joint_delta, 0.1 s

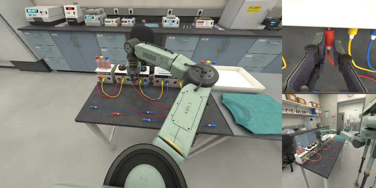R joints 37 104 -87 92 104 -93 54, 755 98 67, -1 0 -100, 3 -100 0, 12. Torso joints 581. Base. Head 5 47. Camera 235 7 510, 68 6 -73, 9 -100 0

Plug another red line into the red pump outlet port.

R500497497500496505517488 B500500500
